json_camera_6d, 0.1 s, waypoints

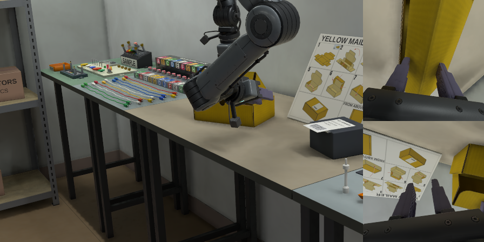R 243 -69 1605, 71 10 70, -70 26 67, 32. L 176 -145 1791, 16 91 38, 56 -40 72, 51. Base. Camera 1327, -7 -96 -27
{"right": {"position": [0.243, -0.069, 1.605], "rotation": [0.114, 0.962, -0.250, -0.696, 0.257, 0.671], "gripper": 0.032}, "left": {"position": [0.176, -0.145, 1.791], "rotation": [-0.809, -0.101, 0.579, 0.565, -0.403, 0.720], "gripper": 0.051}, "base": [0.000, 0.000, 0.000]}

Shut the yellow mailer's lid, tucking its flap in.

{"right": {"position": [0.249, -0.063, 1.581], "rotation": [0.173, 0.917, -0.359, -0.646, 0.380, 0.662], "gripper": 0.032}, "left": {"position": [0.176, -0.142, 1.792], "rotation": [-0.810, -0.105, 0.576, 0.560, -0.428, 0.709], "gripper": 0.041}, "base": [0.000, 0.000, 0.000]}
